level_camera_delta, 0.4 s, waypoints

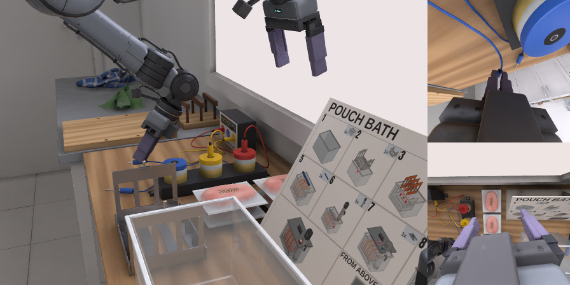R 157 146 808, 24 96 14, 50 0 -87, 94. L -191 406 1004, -53 84 -13, -21 -27 -94, 11. Base. Camera 1274, -1 35 94, 100 2 0

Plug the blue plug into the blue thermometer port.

R500500500 L526475544471573464489 B500500500
